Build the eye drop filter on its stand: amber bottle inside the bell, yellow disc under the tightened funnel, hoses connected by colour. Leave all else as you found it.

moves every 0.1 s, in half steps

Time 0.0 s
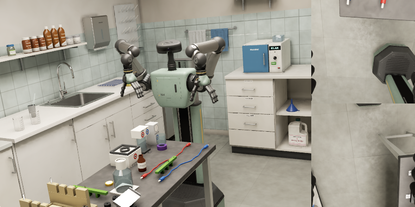C513 R444627861500600499586500450126t500425645i523574647m500574647r477574647e431554939 L556632794501600501414500551126t500576645i523426647m500426647r477426647e590560862

R498498504 L498498504
L498496504
R501490503e500494496 L501490503e496492498
R501482503e500484496 L501480503e497484496
R500474504e499476497 L498472504e497476496
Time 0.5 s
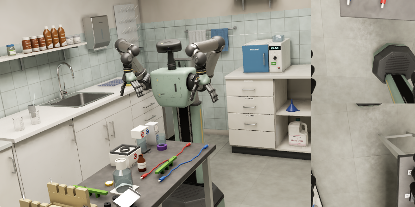C513 R444625861500600499586500450126t500425645i523574647m500574647r477574647e431552939 L556630794501600501414500551126t500576645i523426647m500426647r477426647e590559862

R498468504e499470497 L498468504e497470496
R498460504e502462496 L498460504e495462497
R498454504e504458497 L500452504e494458499
R501448503e508456497 L500444504e489454499
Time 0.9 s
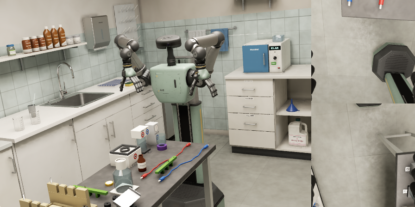C513 R444616862500600499586500450126t500425645i523574647m500574647r477574647e431544940 L556621794500600501414500551126t500576645i523426647m500426647r477426647e590550862

R501450503e506458496 L498448504e490456497
R498454504e504460497 L498454504e493458497
R498458504e502460496 L499458502e495460497
R498458504e500460496 L499458502e496460498
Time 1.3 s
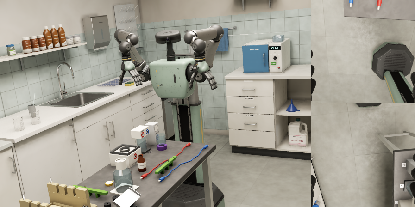C513 R444606861500600499586500450126t500425645i523574647m500574647r477574647e432534940 L556611794500600501414500551126t500576645i523426647m500426647r477426647e589541862

R500458504e500460496 L500456504e497460496
R500460504e500460496 L500458504e497460496
R500458504e500460496 L500458504e497460496
R498460504e500460496 L500458504e497460496
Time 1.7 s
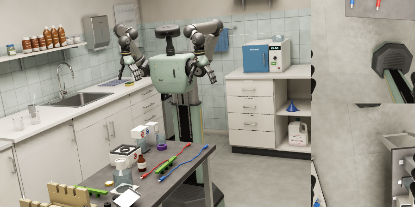C513 R444597862500600500586500450126t500425645i523574647m500574647r477574647e432525940 L556602794500600501414500551126t500576645i523426647m500426647r477426647e589532862

R498458504e500460496 L498456504e495460497
R498458504e500460496 L498458504e495460496
R499456502e502460496 L498456504e495458497
R500458504e502460496 L500458504e495460496
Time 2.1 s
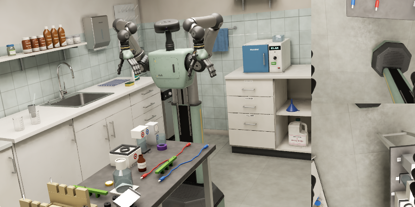C513 R444588861500600499586500450126t500425645i523574647m500574647r477574647e432516940 L556593794500600501414500551126t500576645i523426647m500426647r477426647e589522862

R500460504e500462496 L500458504e497462496
R500458504e502462496 L500458504e495460496
R498460504e500460496 L498458504e495460497
R498458504e502460496 L498456504e495460496
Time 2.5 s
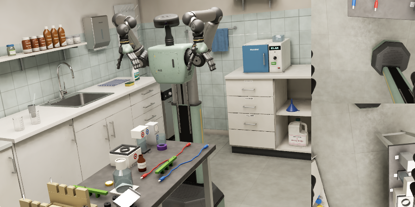C513 R444580861500600499586500450126t500425645i523574647m500574647r477574647e432507940 L556585794500600501414500551126t500576645i523426647m500426647r477426647e589514862

R498458504e502460496 L498456504e493460497
R500458504e500460496 L498458504e495460496
R500458504e500460496 L500456504e495460496
R498458504e500460496 L500458504e495460496
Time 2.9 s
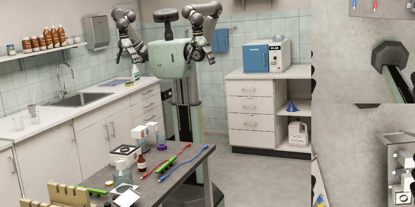C513 R444571862500600499586500450126t500425645i523574647m500574647r477574647e432498940 L556576794501600501414500551126t500576645i523426647m500426647r477426647e589505862

R499456502e502458496 L498456504e495458497
R500458504e500460496 L498458504e495460496
R500456504e500460496 L500454504e495460497
R498458504e500460496 L500456504e495460497
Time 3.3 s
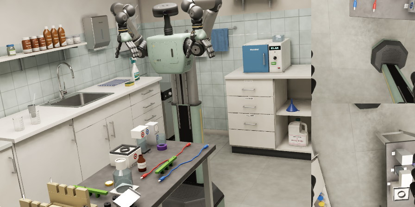C513 R444560861500600499586500450126t500425645i523574647m500574647r477574647e432489940 L556565794500600501414500551126t500576645i523426647m500426647r477426647e589495862

R498460504e500460496 L498458504e495460496
R500460504e498460495 L498460504e496460494
R500466504e495462496 L500466504e501464494
R498472504e495468496 L500472504e501470494
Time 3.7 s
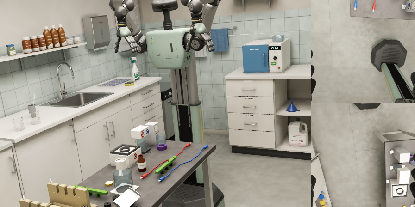C513 R444553861500600500586500450126t500425645i523574647m500574647r477574647e431480940 L556558794501600501414500551126t500576645i523426647m500426647r477426647e590486862

R498480504e498480495 L498478504e498480495
Re500490496 L498486504e495490496
R500496504
hold
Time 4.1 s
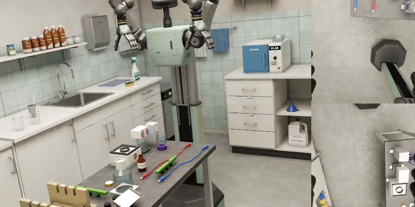C513 R444550861500600500586500450126t500425645i523574647m500574647r477574647e430477939 L556555794500600501414500551126t500576645i523426647m500426647r477426647e590484862

hold
hold
B500501500
B501504499
B502508499
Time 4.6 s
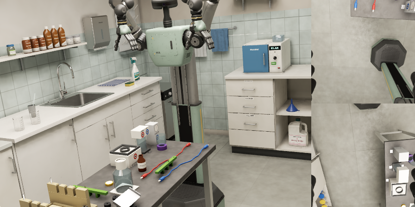C513 R445550861500600499586500450126t500425645i523574647m500574647r477574647e431477939 L556555794501600501414500551126t500576645i523426647m500426647r477426647e591484861

B502512498
R503498499 B503517498
B504522497
B506526496
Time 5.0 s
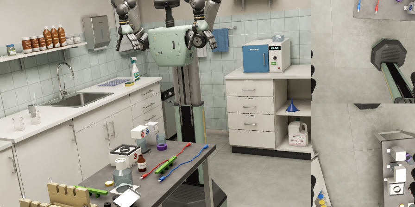C513 R449550857500600499586500449126t500425645i523574647m500574647r477574647e436477935 L560554789501600501414500552126t500576645i523426647m500426647r477426647e595484856

B506530495
B507533495
B508537495
B509541494
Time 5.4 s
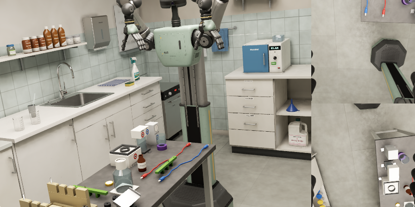C513 R459550848500600499585500448126t500425645i523574647m500574647r477574647e447477926 L568554779501600501415500553126t500576645i523426647m500426647r477426647e605484845

B509544493
B510548493
B510550493
B511553492
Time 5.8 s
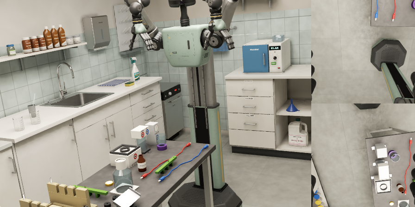C513 R472550835500600499584500446126t500425645i523574647m500574647r477574647e462477914 L580555763501600501416500555126t500576645i523426647m500426647r477426647e618484829

B512556492
B512559491
B512559491
B513561491
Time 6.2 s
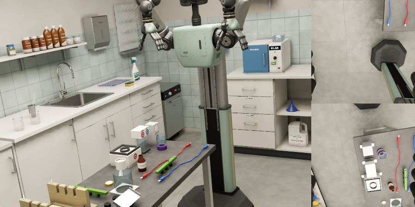C513 R488550819500600500583500444126t500425645i523574647m500574647r477574647e480477898 L594555744501600501418500557126t500576645i523426647m500426647r477426647e634484809

B513563491
B513564491
B514565490
B514565490
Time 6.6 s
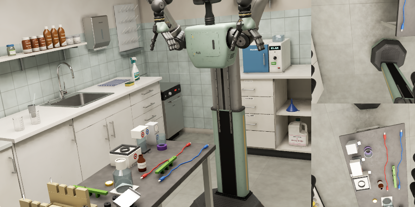C513 R505550801499600500581500441126t500425645i523574647m500574647r477574647e499477880 L610555723501600501419500559126t500576645i523426647m500426647r477426647e651484786

B514566490
B513565491
B513565491
B513564490
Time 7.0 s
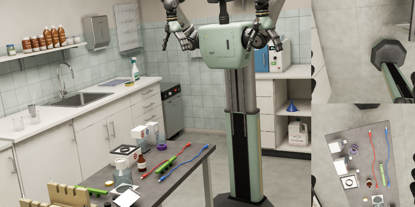C513 R523550781500600500579500439126t500425645i523574647m500574647r477574647e519477861 L624555700501600501421500562126t500576645i523426647m500426647r477426647e667484763

B514563490
B513562491
B513560492
B512559491
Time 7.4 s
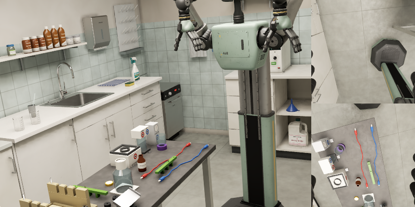C513 R538550762499600500577500437126t500425645i523574647m500574647r477574647e537477842 L638555679501600501423500564126t500576645i523426647m500426647r477426647e682483740

B512557491
B511554492
B511550493
B510548493
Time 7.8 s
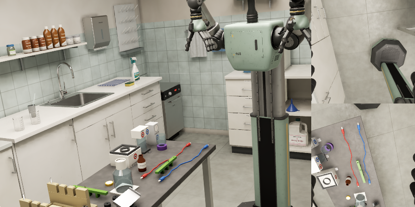C513 R552550745499600500576500435126t500425645i523574647m500574647r477574647e552477825 L649555659501600501425500566126t500576645i523426647m500426647r477426647e695483719

B509545493
B508541494
B508537495
B507534495
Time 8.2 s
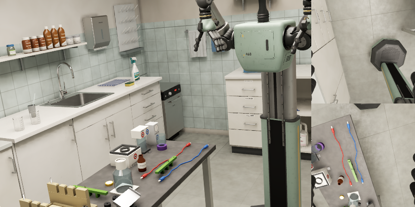C513 R562550732499600500575500433126t500425645i523574647m500574647r477574647e564477812 L657555644501600501426500567126t500576645i523426647m500426647r477426647e705483704

B506530495
B505527496
B505522497
B504518497
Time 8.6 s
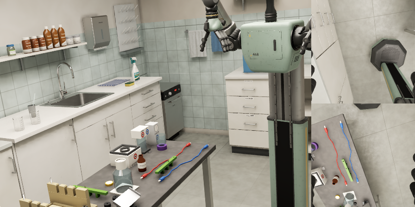C513 R568550724499600500574500433126t500425645i523574647m500574647r477574647e571477803 L662555634501600501427500568126t500576645i523426647m500426647r477426647e710483693

B503513498
B501509499
hold
hold
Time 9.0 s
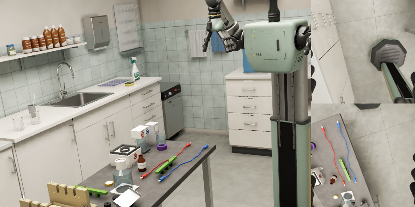C513 R570550720499600500574500432126t500425645i523574647m500574647r477574647e573477800 L664555631501600501427500568126t500576645i523426647m500426647r477426647e713483690

hold
hold
hold
hold
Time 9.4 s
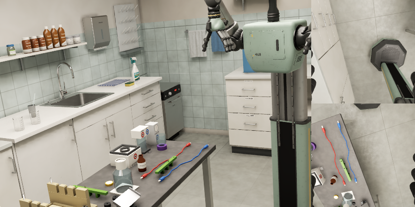C513 R570550721500600499574500432126t500425645i523574647m500574647r477574647e573477800 L664554632501600501427500568126t500576645i523426647m500426647r477426647e712483690

hold
hold
hold
hold
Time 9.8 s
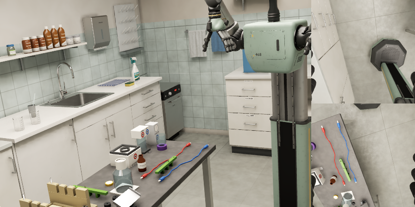C513 R570550721499600500574500432126t500425645i523574647m500574647r477574647e573476800 L664555631501600501427500568126t500576645i523426647m500426647r477426647e713483690

hold
B501501498
B504505493
B509510486
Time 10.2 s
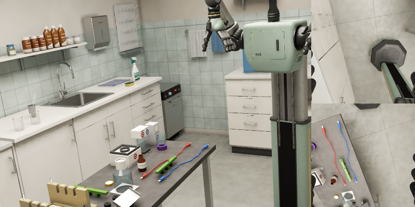C513 R569550721499600499573500432126t500425645i523574647m500574647r477574647e574477800 L663554631501600501428500569126t500576645i523426647m500426647r477426647e712484688

B514514479
B518519472
B523523465
B527527458
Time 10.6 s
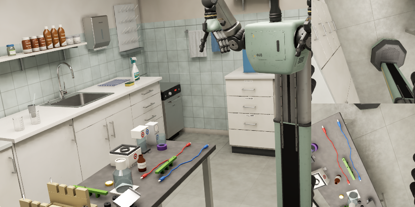C513 R564550718499600500567500426126t500425645i523574647m500574647r477574647e575477796 L650555621501600501433500575126t500576645i523426647m500426647r477426647e703484674

B531531452
B534534448
B538537443
B541540437
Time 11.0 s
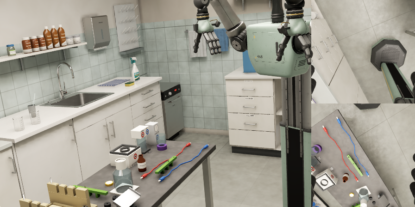C513 R554550715499600500555500416126t500425645i523574647m500574647r477574647e576477790 L623554605501600500446500584126t500576645i523426647m500426647r477426647e683484649

B544542433
B547545429
B549547426
B550548424
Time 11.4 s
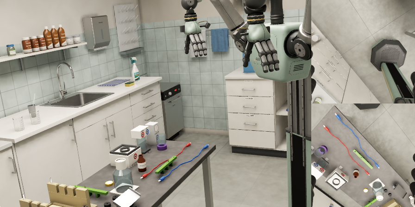C513 R538550712499600500535500406126t500425645i523574647m500574647r477574647e577477781 L582555590501600500465500594126t500576645i523426647m500426647r477426647e651484621

B552549422
B552549422
B552549422
B553550420
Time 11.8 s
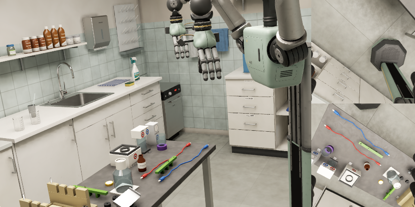C513 R521550713499600500512500401126t500425645i523574647m500574647r477574647e575477772 L535555584501600500488500599126t500576645i523426647m500426647r477426647e609483598

B552549421
B551548423
B550547426
B548546428
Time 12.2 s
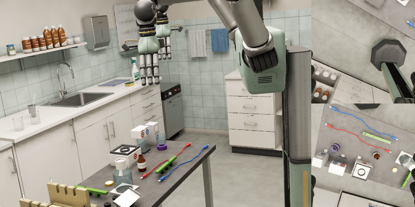C513 R505550719499600500488500401126t500425645i523574647m500574647r477574647e571477763 L488555590501600500512500599126t500576645i523426647m500426647r477426647e563483586

B545543432
B542540436
B539538440
B535535445
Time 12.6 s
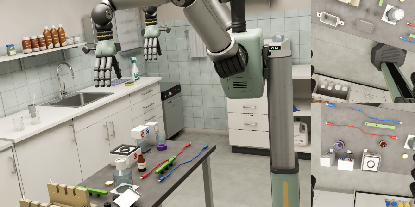C513 R492550727500600500469500405126t500425645i523574647m500574647r477574647e567476757 L450555604501600500532500595126t500576645i523426647m500426647r477426647e524483584

B532533449
B528528457
B524524463
B520521469
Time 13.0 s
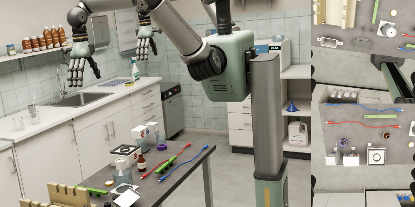C513 R485550733500600500456500410126t500425645i523574647m500574647r477574647e563476753 L426555617501600500544500590126t500576645i523426647m500426647r477426647e497483588

B516517475
B512512482
B507507489
hold
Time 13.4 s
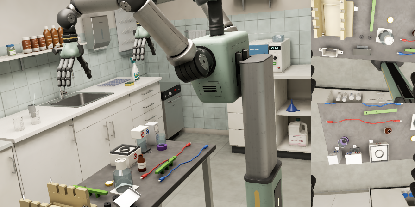C513 R482550736500600500451500413126t500425645i523574647m500574647r477574647e561476751 L416555624501600499550500587126t500576645i523426647m500426647r477426647e485483590

hold
R507500499 L508496497
R503514495500496500500t500503500i500496500m500496500r500496500 L507498481499496502500t500496500i500504500m500504500r500504500e504498502
R494536490500490500500t500507500i500493500m500493500r500493500 L505502462496490503500t500493500i500508500m500508500r500508500e514492494
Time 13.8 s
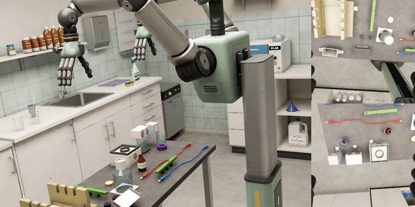C513 R483551736499600500452500412126t500425645i523573647m500573647r477573647e560477752 L418554622500600499549501587126t500575645i523427647m500427647r477427647e486483590

R486562482500484500500t500510500i500490500m500490500r500490500 L508506437495482502500t500490500i500510500m500510500r500510500e527490480
R485582475500478500500t500511500i500490500m500490500r500490500 L514510416494476504500t500489500i500510500m500510500r500510500e537490469
R488592470500474500500t500509500i500489500m500489500r500489500 L525516403496474505500t500490500i500510500m500510500r500510500e541498456
R489594468499474502500t500508500i500489500m500489500r500489500 L533520400498472504500t500492500i500511500m500511500r500511500e536508444
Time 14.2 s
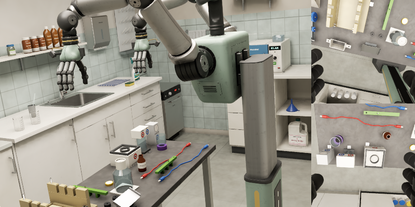C513 R479565732500600501464501407109t500435646i523562647m500562647r477562647e552482756 L419557608499600496536504593109t500565645i523438647m500438647r477438647e494482582

R489596468499474502500t500506499i500489499m500489499r500489499 L537526400499472502500t500494500i500511500m500511500r500511500e531518440
R489596468499474502500t500506499i500489499m500489499r500489499 L538534407500472500500t500494500i500511500m500511500r500511500e533514449
R485596471499474502500t500506500i500489500m500489500r500489500 L541546415501472498500t500494500i500511500m500511500r500511500e533518449
R484596472500474500500t500508499i500489500m500489500r500489500 L543554425503472499500t500493499i500511500m500511500r500511500
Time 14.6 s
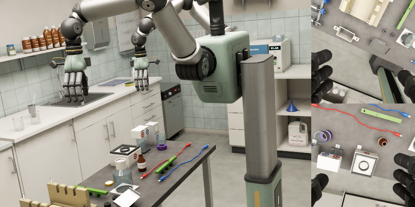C513 R475589724500600501485500401087t500443645i523547646m500547646r477547646e541490757 L428565584499600496513504599087t500556646i523452647m500452647r477452647e502485568

R485598471500472500500t500509499i500489500m500489500r500489500 L545566435504472497500t500492499i500504500m500504500r500504500e527534444
R484596468499472502500t500510500i500495500m500495500r500495500 L546576442507474495500t500491500i500505500m500505500r500505500e524530454
R486594469499474502500t500510500i500495500m500495500r500495500 L547582458510476494500t500490500i500504500m500504500r500504500e518538453
R487596472499474502500t500510500 L545590475510478494500t500498500i500501500m500501500r500501500
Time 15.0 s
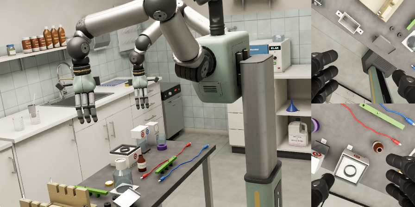C513 R471611717500600501506501400068t500453645i523539646m500539646r477539646e528501753 L437582572503600502493498600071t500548645i523459647m500459647r477459647e509494556

R485596471499474502500t500505500i500499500m500499500r500499500 L543594494512482493500t500491499i500506499m500506499r500506499
R485596471500474500500t500509499i500493499m500493499r500493499e446558465 L538596509513484491500t500501500i500501500m500501500r500501500
R485598471500474500500t500501500i500499500m500499500r500499500e449568468 L534596525513486491500t500498500
R485598471499474502500t500503500e451586481 L530592539513490491500t500498500i500499500m500499500r500499500
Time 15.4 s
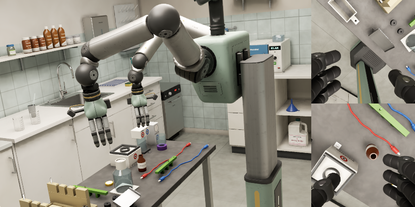C513 R467633710500600501526500403056t500461645i523534646m500534646r477534646e516515747 L445604574509599513480489597065t500544645i523461647m500462647r477462647e509506546

R487596472499474502500t500502501e458598491 L526584552511494490500t500483498i500508499m500508499r500508499
R486594473499474502500t500502500e462606491 L522580564511496492500t500499500i500499500m500499500r500499500
R489588477499476502500e471602491 L520574574510498494500t500498500i500499500m500499500r500499500
R493576481499478502500e480590490 L517566579510500494500t500504500
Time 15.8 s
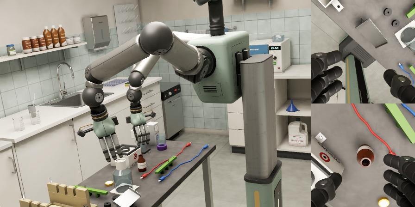C513 R463651704500600500542500409056t500462645i523536646m500536646r477536646e508536745 L449620585514597521476483596055t500537645i523464646m500464646r477464646e501518542

R497554488500484500500e488568492 L515558585508502493500t500502500
R500536496500490500500e494544495 L515554589507504495500
R503518499 L513548593506506496500
L511540596504508497500
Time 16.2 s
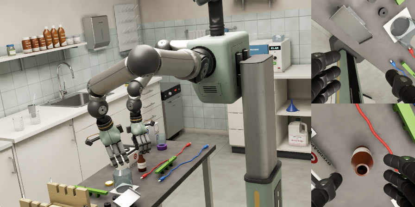C513 R462663702501600500552500414056t500462645i523536646m500536646r477536646e507547744 L452634607520594526477479595060t500540645i523462646m500462646r477462646e489535542

L509536600500510500500
L507530597497512501500e439666544
L504520575496510503500e448602548
L502508556496508505500e458538540
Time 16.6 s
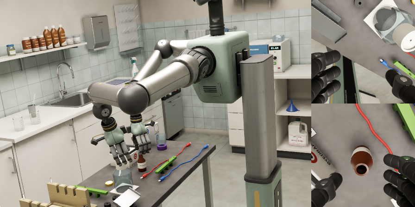C513 R462663702500600500552500414056t500462645i523536646m500536646r477536646e507547744 L453641626522595523485480597061t500540645i523462646m500462646r477462646e477564550

L504504542496506505500e463512535
L503504539496508505500e463504535
L501506538496508505500e465506536
L496504545493508505500e459502544
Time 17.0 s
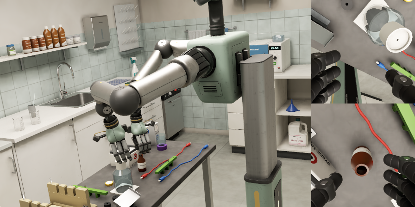C513 R463663702500600500552500414056t500462645i523536646m500536646r477536646e507547744 L453643635520596519492483598061t500540645i523462646m500462646r477462646e470565557

L491502551489508510500e446488561
L486500556486510515500e442478570
L483498554487510518500e449476569
L476494544486510520500e451466574
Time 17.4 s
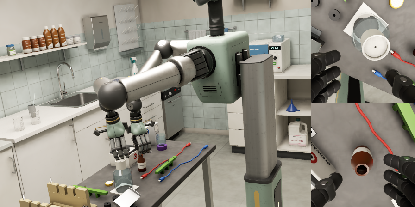C513 R462663702500600500552500414056t500462645i523536646m500536646r477536646e507547744 L449644646511599509500491600061t500540645i523462646m500462646r477462646e458562571

L476490531486508520500e462466564
L482490518490506515500e476476546
L491494509494502508500e486486529
Le493494514
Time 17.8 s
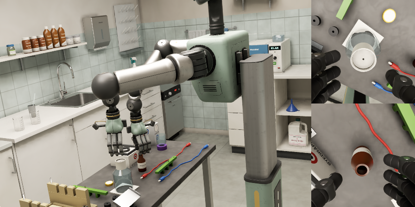C513 R462663702500600500552500414056t500462645i523536646m500536646r477536646e506546744 L444642651500600500505500600061t500540645i523462646m500462646r477462646e453556581

hold
hold
hold
hold
R504498502 L504496502
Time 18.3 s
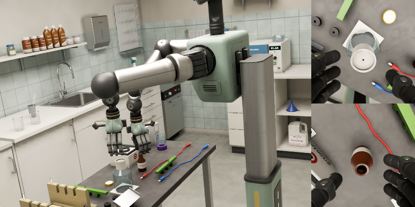C513 R462663702500600500552500414056t500462645i523536646m500536646r477536646e507546744 L444642651500600500505500600061t500540645i523462646m500462646r477462646e452555581

R505496503 L505496503
hold
L504496502
hold
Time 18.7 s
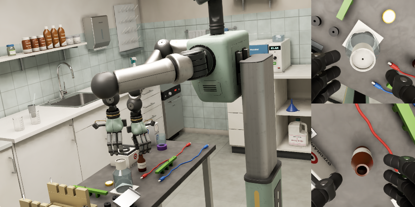C513 R463663702500600500552500414056t500462645i523536646m500536646r477536646e507546744 L444642651500600500505500600061t500540645i523462646m500462646r477462646e452555581

hold
R500510500
R497524501e496534498
R497540501e497552496
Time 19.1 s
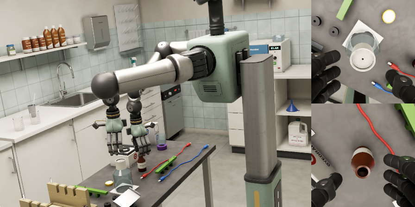C513 R462667702500600500552500414056t500462645i523536646m500536646r477536646e506549744 L444642651500600500505500600061t500540645i523462646m500462646r477462646e452556581

R500552500e498554490
R503548499501500503500e501552494
R504540500e502548496
R504528502e502536496
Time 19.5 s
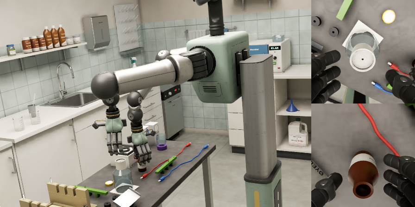C513 R462677702500600500551500414056t500462645i523536646m500536646r477536646e507560743 L444642651500600500505500600061t500540645i523462646m500462646r477462646e452556581

R504520502
hold
R503502499
hold
